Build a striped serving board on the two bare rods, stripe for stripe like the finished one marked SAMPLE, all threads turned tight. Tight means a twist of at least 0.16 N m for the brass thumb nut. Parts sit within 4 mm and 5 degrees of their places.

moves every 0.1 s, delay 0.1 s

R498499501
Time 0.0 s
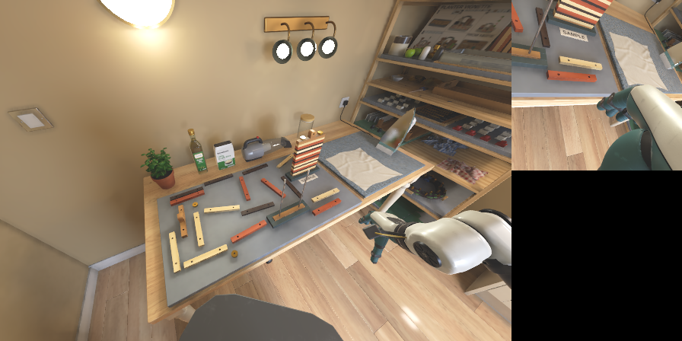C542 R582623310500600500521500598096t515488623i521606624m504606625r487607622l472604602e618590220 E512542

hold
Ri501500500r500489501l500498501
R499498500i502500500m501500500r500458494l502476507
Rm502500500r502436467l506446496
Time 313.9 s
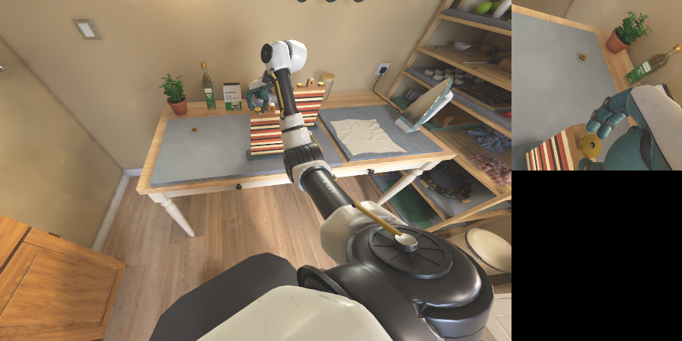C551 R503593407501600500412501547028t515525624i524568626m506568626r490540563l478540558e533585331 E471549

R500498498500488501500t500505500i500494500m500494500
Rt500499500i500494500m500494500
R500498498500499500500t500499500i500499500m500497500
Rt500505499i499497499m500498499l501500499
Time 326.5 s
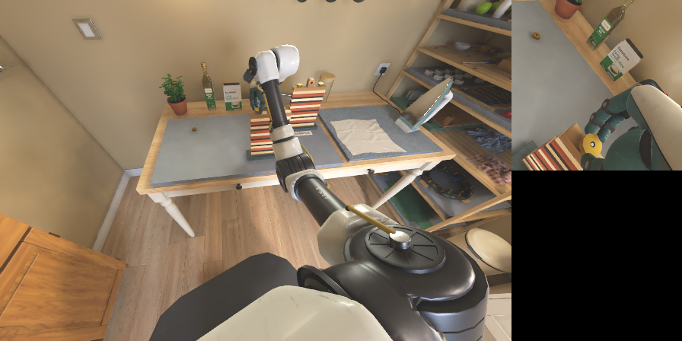C551 R503593407499600500470500595019t514530624i524564626m506563624r490540559l479539554e525595325 E471549

R499498498500566499500
R499498498500563499500t502510497m500497499r500501498l500501499
R499498498501554499500
R499498498500534498500t501507499i499495499m500498500r500501499
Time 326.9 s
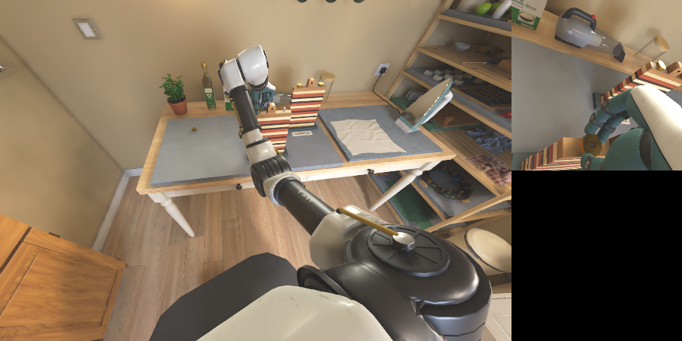C551 R504593407499600500549500587019t514530624i524564626m506563625r490541557l478540552e509591322 E471549

R500498498500502499500t500502500i500499500m500499500r500500501l500499500
R500498498499471499500t500498500i500502500m500501500r500499501l500499501
R501498498500448500500t501496500i500504500m500503500
R500498499500438500500t500496500i500504500m500505500
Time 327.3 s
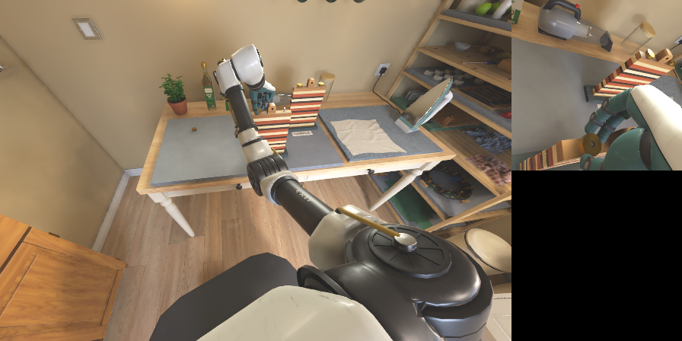C551 R504593407500600500528500596023t514528624i524567626m506565625r490541558l478539553e512593322 E471549

R500498499500435500500
R499498500500434500500m500501500r500500502l501500501
R499498499500433500500m500501500l501500504
R499497499500436501500i499500499r500501504l501499503
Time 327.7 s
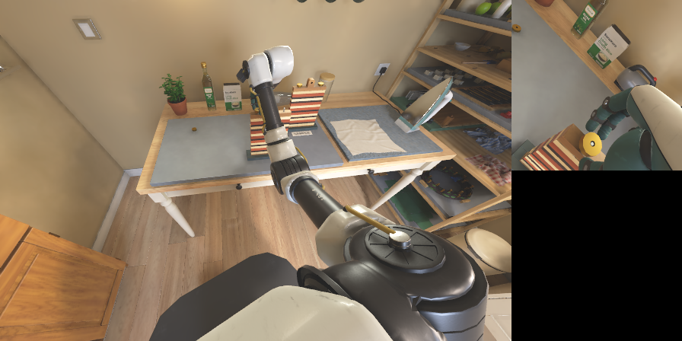C551 R503594407502600500446501584029t514525624i524569626m506568625r490540559l479539554e529593326 E471549

R499497498500447501500t501499500r500500504l501499503
R499497498500461502500t501506500i499493500m501496501r500500506l500500504
R499497498500476501500i500496500m501496500
R499497498500489501500i500495500m500495500
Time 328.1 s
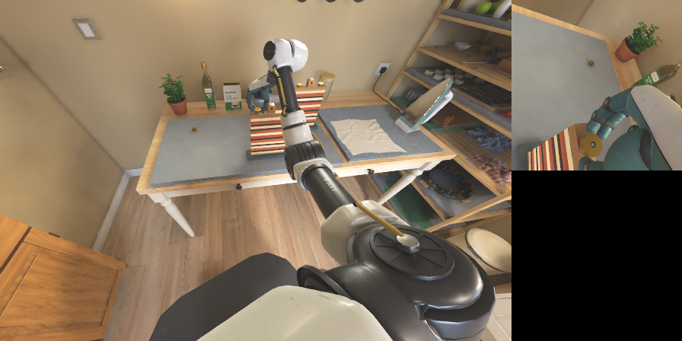C551 R503593407501600500409500541022t515528625i524565626m507566626r490540565l479539559e534584331 E471549

R500498498500504501500t500500499i500499500m500494500
R500498498500518500500t500504498i500497499m500498499
R500498498500537500500t501509498i499496499m500497499r500500498l500500498
R500498498500552500500t501510498i499495499m500498498r500500497l501500497
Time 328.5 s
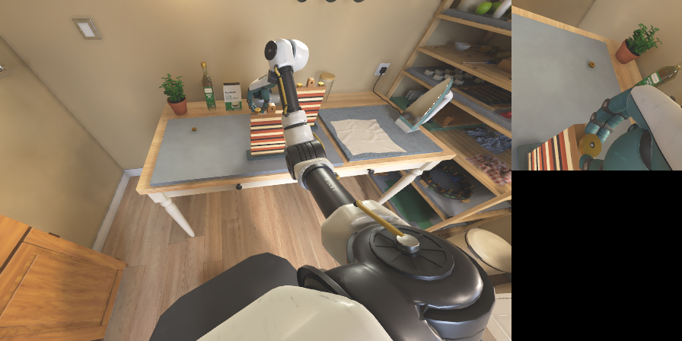C551 R503593407501600500419500558020t514529624i524565625m507564625r490541566l479539559e534588329 E471549

R499498498500560500500i499495499
R499498498500562500500t502509498i499494498m500496498r500500497l501501497
R499498498500563500500t502510498i499493498r500500497
R499498498500564499500t503510497l500500498
